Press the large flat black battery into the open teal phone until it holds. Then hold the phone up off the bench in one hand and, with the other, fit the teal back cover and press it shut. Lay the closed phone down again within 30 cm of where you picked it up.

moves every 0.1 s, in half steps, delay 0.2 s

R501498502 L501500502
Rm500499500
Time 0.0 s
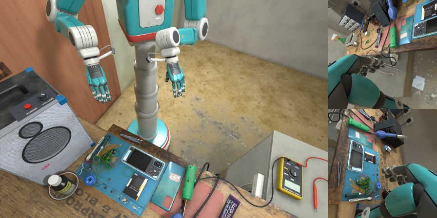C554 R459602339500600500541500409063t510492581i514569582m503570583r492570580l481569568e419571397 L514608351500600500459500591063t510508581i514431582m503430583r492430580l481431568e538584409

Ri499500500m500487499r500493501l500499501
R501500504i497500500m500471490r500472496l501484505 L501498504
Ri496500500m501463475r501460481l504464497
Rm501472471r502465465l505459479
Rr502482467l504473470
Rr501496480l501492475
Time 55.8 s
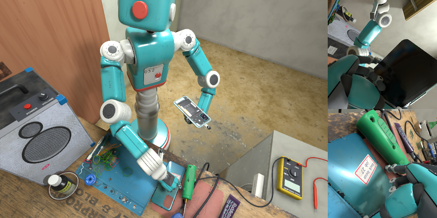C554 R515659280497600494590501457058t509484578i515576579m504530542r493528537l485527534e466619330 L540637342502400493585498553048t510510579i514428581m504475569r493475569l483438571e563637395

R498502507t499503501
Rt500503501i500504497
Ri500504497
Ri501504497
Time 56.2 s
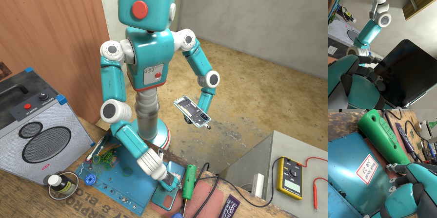C554 R515660281497600494590501457059t507485578i514578578m504530542r493528537l485527534e466619331 L540637342502400493585498553048t510510579i514428581m504475569r493475569l483438571e563638395

Rt500502501i502504497
Rt501506502i497491500m500499507r500498507l501498506
R499500504501500502500t502513500i495479495
Rt503518495
Rt503516499i498488502r500500502l500500501
Rt501512502i500494505m500500499r500501499
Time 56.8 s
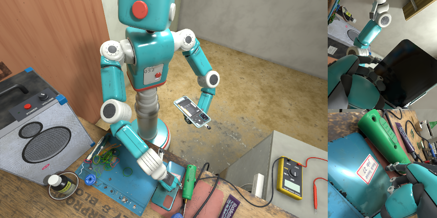C554 R515660281495600494590502457049t508489578i510567577m504528548r493526543l486525539e467619330 L540636342502400493585498553048t510510579i514428581m504475569r493475569l483438571e563638395

Rt499506504i501490506m500500498r500500498l500500498
Ri501492504
Ri502492502m500500498r500500498
hold
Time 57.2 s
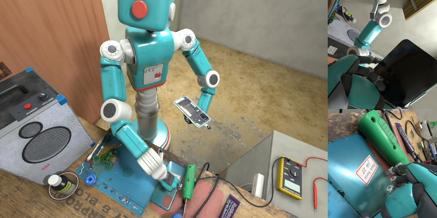C554 R515659281496600494590501457043t509494578i509566578m504529547r493527542l486525538e467619330 L540636342502400493585498553048t510510579i514428581m504475569r493475569l483438571e563638395

R497506503502500501500
Rt499508501m500500499r500501499l501501499
hold
hold
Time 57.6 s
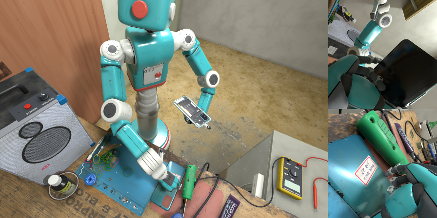C554 R515659281496600495590501457043t509494579i509566579m504529546r493527541l486525538e467619330 L540636342502400493585498553048t510510579i514428581m504475569r493475569l483438571e563638395

hold
hold
R497502505
R497500505
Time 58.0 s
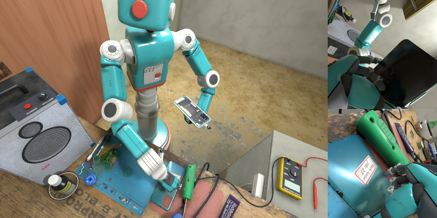C554 R515659281496600495590501457043t509494579i509566579m504529545r493528540l487526537e467619330 L540636342502400493585498553048t510510579i514428581m504475569r493475569l483438571e563638395

R497496505t502509501r500500499l500500499
R497490505
R497484505
R497478505t500508501i500492501m500500499
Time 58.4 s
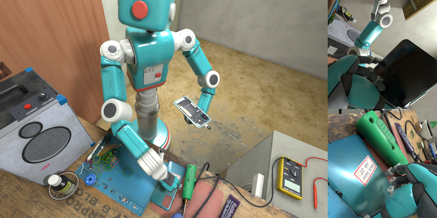C554 R515658281496600495590502457040t509496579i510565579m504529545r493527540l486526536e467618330 L540637342502400493585498553048t510510579i514428581m504475569r493475569l483438571e563638395

R498474507t500510501i500490501r500500499
R498472507t500511501i500489501m500500498l500501499
R497472505t500512500i500488500
R497482505r500501499
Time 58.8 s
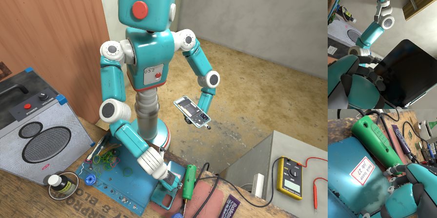C554 R515654281495600495590502457040t510497579i510564580m504529544r494527539l486526536e465617329 L540636342502400493585498553048t510510579i514428581m504475569r493475569l483438571e563637395

R497492505m500501499l500500499
Rr500501499l500500499
Rt500489497i499511496m500500506r500498506l500499505
Rt500492494i499508494r500498506
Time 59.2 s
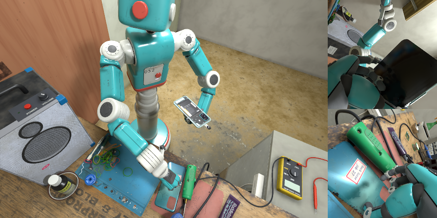C554 R515652281495600495590502457023t510508579i510553580m504529542r494528538l486527534e465616329 L540637342502400493585498553048t510510579i514428581m504475569r493475569l483438571e563637395

Rt500497493
Rt500499496i500499496
Rt500502498i500499499
Rt500502500i500496499l500500499
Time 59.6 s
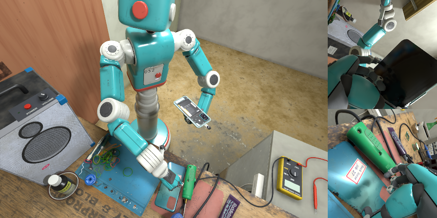C554 R515652281495600495590502457033t510502574i510560574m504529548r494526544l486526539e465616329 L540637342502400493585498553048t510510579i514428581m504475569r493475569l483438571e563637395

Rt500499500i500499500l500499500
Rt500501500
Rt500499499e514510505
Rt500501500i500497499e519516507
Rt500505500i501493499m500500499r500500499l500501499e521514509
Rt500499500i500500499
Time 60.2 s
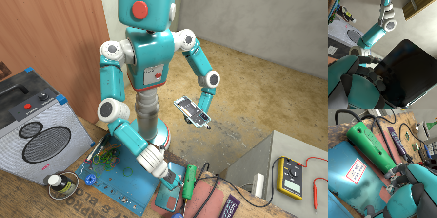C554 R515651281496600495590502457031t510503573i510558573m504529549r494526544l486525540e466618330 L540637342502400493585498553048t510510579i514428581m504475569r493475569l483438571e563638395

Rt500500499i500503500m500500501r500501500l501500500e514506505
Rr500500501
hold
hold
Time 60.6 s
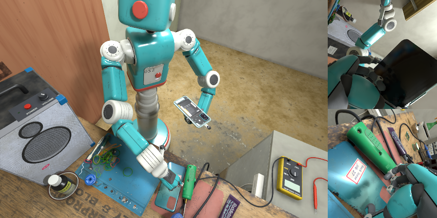C554 R515652281496600495590502457029t510504573i510557572m504529549r494527543l486526539e468620331 L540637342502400493585498553048t510510579i514428581m504475569r493475569l483438571e563638395

R497498503t500499500i500501500
R488498495499506502500t500494505i500510507
R479498485497514505500t500489508i500510508
R470500473495522505500t501490507
R465506468494526508500t501495503i501503502
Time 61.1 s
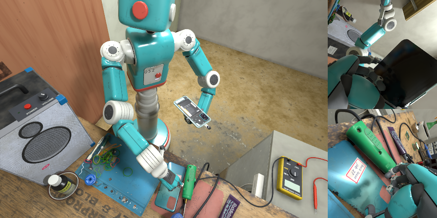C554 R513652279494600495589503455036t510501575i509564577m504529549r494526544l486525539e468620331 L540637342502400493585498553048t510510579i514428581m504475569r493475569l483438571e563638395

R473514478495518505500t500498500
R486520493499508502500i500501500
R494520502
R499516504
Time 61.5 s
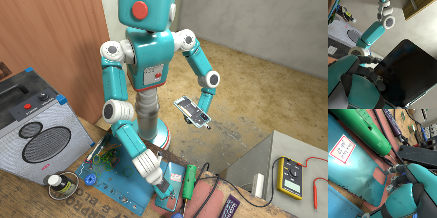C554 R508654273489599493582505442046t510493580i510570580m504529549r494526544l486525539e469618330 L540637342502400493585498553048t510510579i514428581m504475569r493475569l483438571e563638395

R500512506
R498508507
hold
R498500507
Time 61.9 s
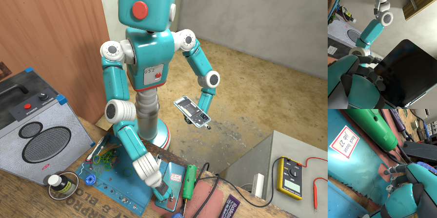C554 R508658273489599493581505442047t510492579i510570580m504529549r494526544l486525539e470618331 L540637342502400493585498553048t510510579i514428581m504475569r493475569l483438571e563638395

R498500507
hold
hold
hold
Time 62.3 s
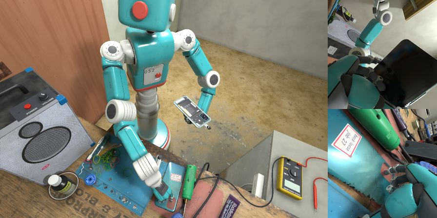C554 R508658273489599493581505442047t510492579i510570580m504529549r494526544l486525539e470618331 L540637342502400493585498553048t510510579i514428581m504475569r493475569l483438571e563638395

hold
hold
R496496509
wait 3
R497500505
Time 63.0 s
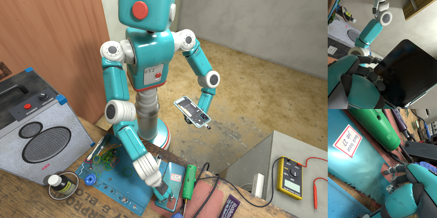C554 R508658273489599493581505442047t510492579i510570580m504529549r494526544l486525539e469619331 L540637342502400493585498553048t510510579i514428581m504475569r493475569l483438571e563638395

hold
R495500512
R492498517
R487498522
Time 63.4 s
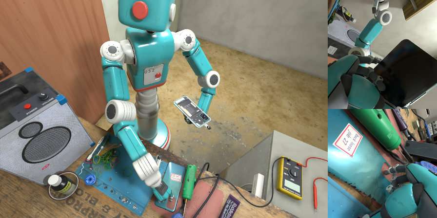C554 R508659274489599493581505442047t510492579i510570580m504529549r494526544l486525539e469619331 L540637342502400493585498553048t510510579i514428581m504475569r493475569l483438571e563638395

R486498526
R485498529
R486498526
R488498524
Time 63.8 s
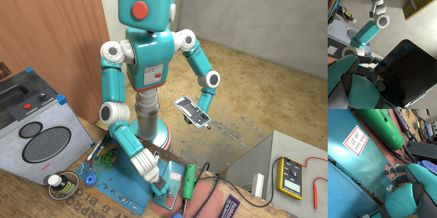C554 R505659278489599493581505442047t510492579i510570580m504529549r494526544l486525539e462625332 L540637342502400493585498553048t510510579i514428581m504475569r493475569l483438571e563638395

R491498519
R493498514
R494498510
hold
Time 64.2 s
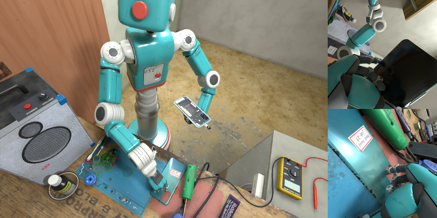C554 R504659281489599493581505442047t510492579i510570580m504529549r494526544l486525539e458627334 L540637342502400493585498553048t510510579i514428581m504475569r493475569l483438571e563638395

hold
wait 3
R500500500
hold
R501498502
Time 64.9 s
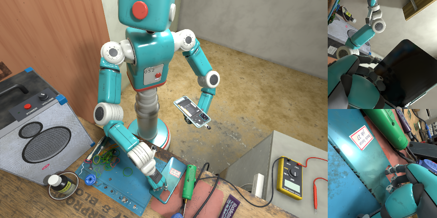C554 R503659281489599493581505442047t510492579i510570580m504529549r494526544l486525539e458627334 L540637342502400493585498553048t510510579i514428581m504475569r493475569l483438571e563638395

hold
hold
hold
R501496496501500498500t500504498i500496497
R504494491505498495500t500505497
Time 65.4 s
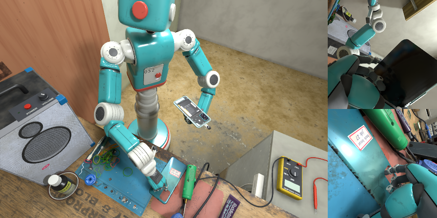C554 R504659281489599493581505442047t510492579i510569580m504529549r494526544l486525539e458627334 L540637342502400493585498553048t510510579i514428581m504475569r493475569l483438571e563638395

R505494488507498494500t500505496i500496496
R504496491507498494500t500504496i500496496
R501500496t500503498i500497498
R498502501t500506501i500494500m500500499r500500499l500500499
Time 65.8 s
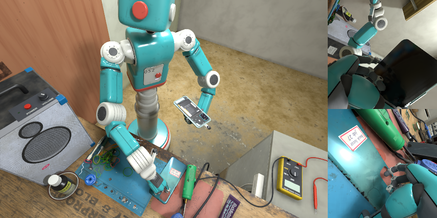C554 R505658278493600497582504443038t510498576i510564576m504529549r494526544l486525539e462624332 L540637342502400493585498553048t510510579i514428581m504475569r493475569l483438571e563638395

R499504504t500501499i500499499l499500500
R499504504t500503500i500497500
R499504504t500506499i500495499m500500499r500500499l500501499
R499502504t500499499i500501499m500500501r500500501l501500500
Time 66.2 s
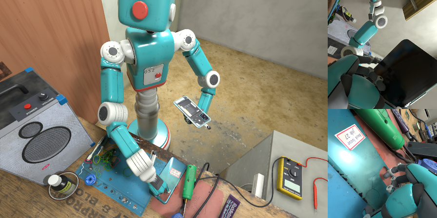C554 R505659278493600498582504443033t510502575i510560575m504529549r494526543l486525539e462624332 L540637342502400493585498553048t510510579i514428581m504475569r493475569l483438571e563638395

Rm500500501r500500501
R497498505i500504499l500500501
R497498505t500498499
hold
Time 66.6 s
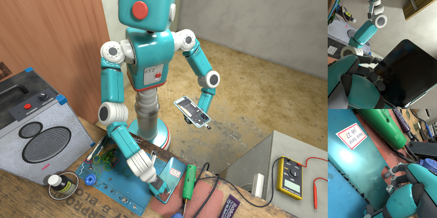C554 R505660278493600498582504443033t510501574i510560574m504529549r494526544l486526539e462624332 L540637342502400493585498553048t510510579i514428581m504475569r493475569l483438571e563638395

hold
R499500504
hold
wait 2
R497500505
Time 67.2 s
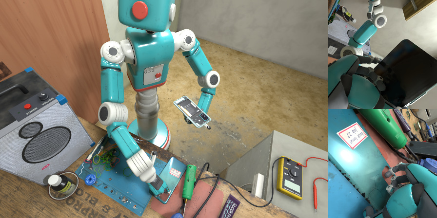C554 R505660278494600498582504443034t510501573i510561574m504529549r494526544l486526540e462624332 L540637342502400493585498553048t510510579i514428581m504475569r493475569l483438571e563638395

R497500505499500498500
hold
R499500504
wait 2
R497500505498500499500
R497500505497500497500
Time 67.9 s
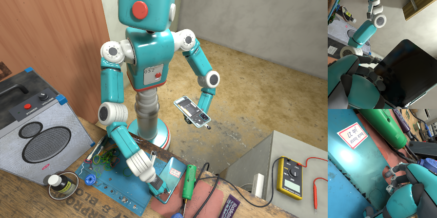C554 R505660278494600497582503443034t510501573i510561574m504529549r494526544l486526540e462625332 L540637342502400493585498553048t510510579i514428581m504475569r493475569l483438571e563638395

hold
hold
R499500502t500505499i500494499
Rt501512499i501488499
hold
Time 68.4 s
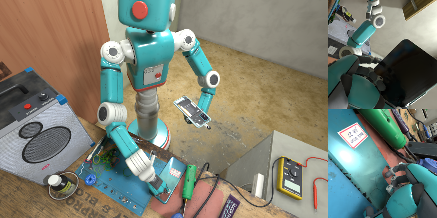C554 R505660278496600496582501443034t510501573i510561574m504529549r494526544l486526540e461625333 L540637342502400493585498553048t510510579i514428581m504475569r493475569l483438571e563638395

R499500504t500505500i500495500
Rt499500500
Rt500504500i501495499m500500498r500500498l500500499
Rl500500498
Rt501506499i501494498
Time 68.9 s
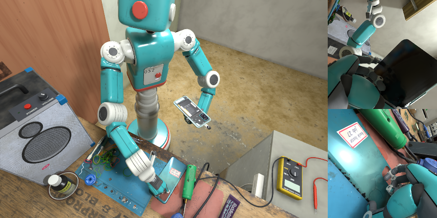C554 R505661278496600496582501443023t510507572i510552573m504529548r494526543l486526539e462625333 L540637342502400493585498553048t510510579i514428581m504475569r493475569l483438571e563638395

R497498505m500500498r500500498
Rm500500498l501500498
R499494504m500500498r500500498
R499492504
R499490502m500500498l500500499
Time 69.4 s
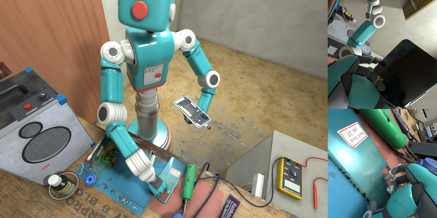C554 R505660278496600496582501443023t510508572i510552572m504529546r494526541l486526537e461625333 L540637342502400493585498553048t510510579i514428581m504475569r493475569l483438571e563638395

R497490503
R497488505
R499486504
R499490504
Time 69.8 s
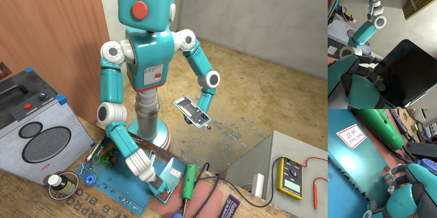C554 R505659278496600496582501443022t511508572i510552572m504529544r494526540l486526536e461625332 L540637342502400493585498553048t510510579i514428581m504475569r493475569l483438571e563638395

hold
hold
R496498509501498502500
R493498519501496502500
R489498528500494500500
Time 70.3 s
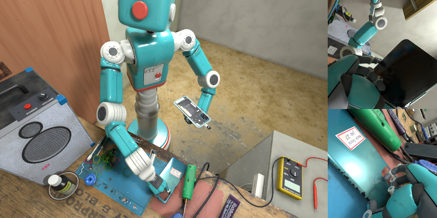C554 R505657278496600496583501444022t511509572i510552572m504529544r494526540l486526536e461625332 L540637342502400493585498553048t510510579i514428581m504475569r493475569l483438571e563638395

R486498533498492499500
R483498538498490501500
R482498540498490501500
R480498543498488501500
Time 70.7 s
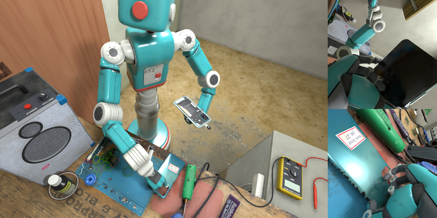C554 R503657283496600495585501448022t511509572i510552572m504529544r494526540l486526536e454629335 L540637342502400493585498553048t510510579i514428581m504475569r493475569l483438571e563638395

R480498543498488501500
R480498543498488501500
R482500540498490501500
R486506533500492500500
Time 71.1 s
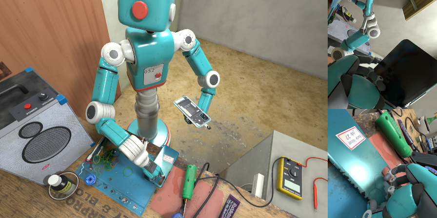C554 R499657292496600493589501455022t511509572i510552572m504529544r494526540l486526536e446631338 L540637342502400493585498553048t510510579i514428581m504475569r493475569l483438571e563638395

R491510521500494500500
R495512512
R497510505
hold
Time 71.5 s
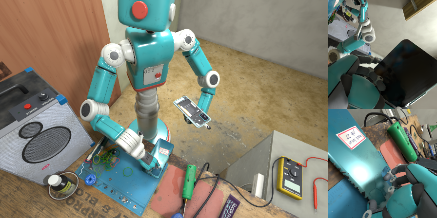C554 R496659297496600493592501460022t511509572i510552572m504529544r494526540l486526536e442633341 L540636342502400493585498553048t510510579i514428581m504475569r493475569l483438571e563638395

hold
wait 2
Ri500494500r500501499
R501498502t499501503i500499504m500500501r500501500
R501496502t499492507i499509508m500500503r500500501l500500502
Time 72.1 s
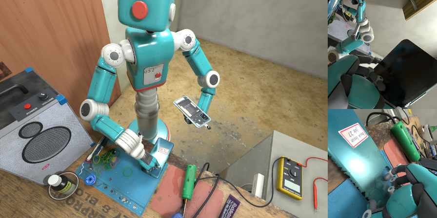C554 R496660297496600493592501460022t511508572i510552572m504529544r494526540l486526536e442633341 L540637342502400493585498553048t510510579i514428581m504475569r493475569l483438571e563638395

R499494502t501485507i500516508m500500504r500500504
R499494502t500486504i500516505m500500504
R501496502t500488501i501518500l500500501
R501494502t499495500i501516498l500500502
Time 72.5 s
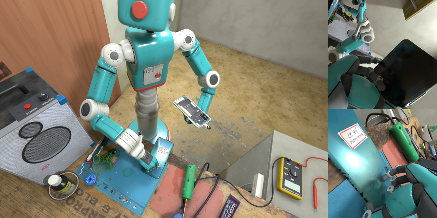C554 R496659297496600492592500460034t511499579i510557580m504529547r494526542l486526537e442633340 L540636342502400493585498553048t510510579i514428581m504475569r493475569l483438571e563638395

R501486502i501508498
R502476508i500499500
R510472514i500495501
R524476529500502500500
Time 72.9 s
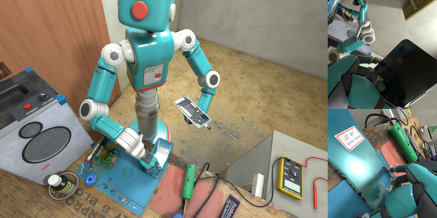C554 R497657297496600493592501460050t510492580i511575579m504529549r494527543l486526539e442632340 L540637342502400493585498553048t510510579i514428581m504475569r493475569l483438571e563638395

R538482540501504498500
R538486540
R529490532502502499500
R515494519
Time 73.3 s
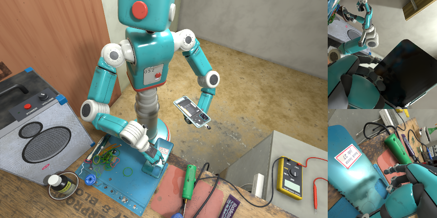C554 R502653303497600493591500458048t510492580i511570580m504529549r494527543l486526539e445633340 L540637342502400493585498553048t510510579i514428581m504475569r493475569l483438571e563638395

hold
hold
hold
hold
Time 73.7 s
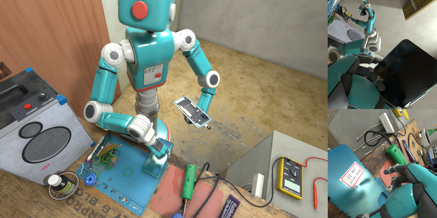C554 R505652306496600494591501458048t510492580i511570580m504529549r494527543l486526539e446633339 L540637342502400493585498553048t510510579i514428581m504475569r493475569l483438571e563638395

Rt500506502i503497502
Rt501499500i504501500
Rt501496500i504502500
Ri502504499
Rt500495499
Rt499495498i500503499
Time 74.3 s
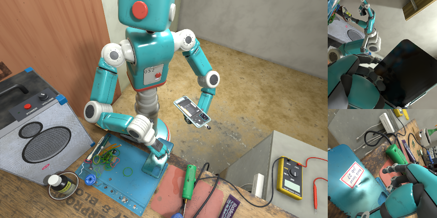C554 R505652306496600494591501458051t511489580i515572581m504529549r494527543l486526539e446633339 L540637342502400493585498553048t510510579i514428581m504475569r493475569l483438571e563638395

Ri500503499
hold
Ri500502499
Ri500503499
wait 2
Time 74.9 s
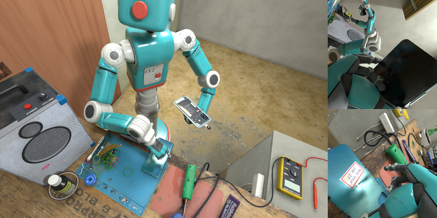C554 R505652306496600494591501458058t510485578i515577579m504529549r494527543l486526539e446633339 L540637342502400493585498553048t510510579i514428581m504475569r493475569l483438571e563638395

R499508502
R499518502
R499524502498500499500
R499522502
R499520502
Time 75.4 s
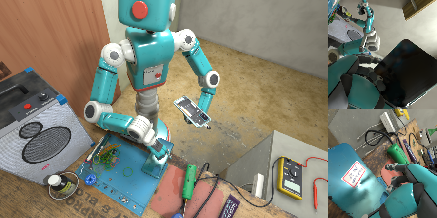C554 R505654306496600494591501458059t510485578i515578578m504529549r494527543l486526539e445634341 L540637342502400493585498553048t510510579i514428581m504475569r493475569l483438571e563638395

R499516502
R499512502
R499508502
R499506502
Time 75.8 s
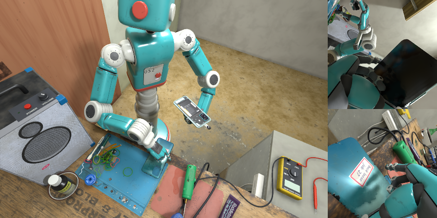C554 R505658306497600493591500458059t510485578i515578578m504529549r494527543l486526539e445636342 L540637342502400493585498553048t510510579i514428581m504475569r493475569l483438571e563638395

hold
R501500502
hold
hold
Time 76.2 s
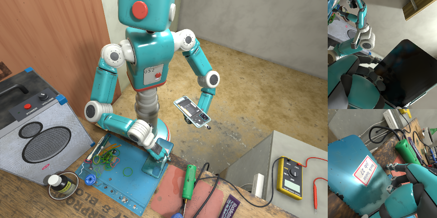C554 R505660306497600493591500458059t510485578i515578578m504529549r494527543l486526539e445636342 L540637342502400493585498553048t510510579i514428581m504475569r493475569l483438571e563638395

hold
Rt500505501i496490500
Rt500511500i495486499
Rt500512498
Rt500508498
Rt499507503i500492504
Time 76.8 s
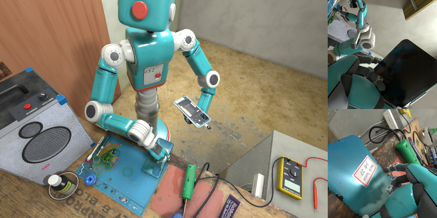C554 R505660306497600493591500458049t510490579i511569578m504529549r494527543l486526539e445636342 L540637342502400493585498553048t510510579i514428581m504475569r493475569l483438571e563638395

Rt500508504i500490504m500500498r500500498l500500498
hold
Rt500510500i501489500
Rm500500498r499500498l500500498
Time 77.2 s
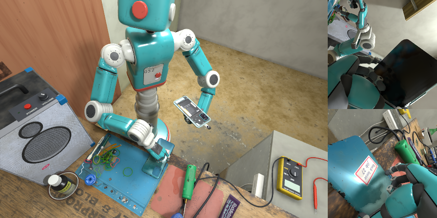C554 R505659306497600493591499458044t510494580i509568579m504529548r494527542l486526539e445636342 L540636342502400493585498553048t510510579i514428581m504475569r493475569l483438571e563638395

hold
Rm500500498
hold
hold
hold
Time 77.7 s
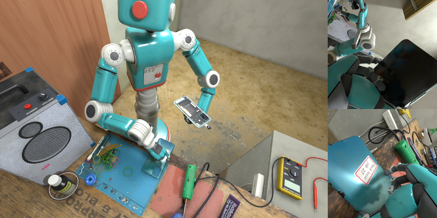C554 R505659306497600493591500458042t510496579i510567578m504529545r493527540l486526536e445636342 L540637342502400493585498553048t510510579i514428581m504475569r493475569l483438571e563638395

hold
R499502502
R499500502
R499500502500498500500
R499498502
R499496502
R499494502
R497492503t500510500i500489500r500501499l501501499
R499490502m500500499
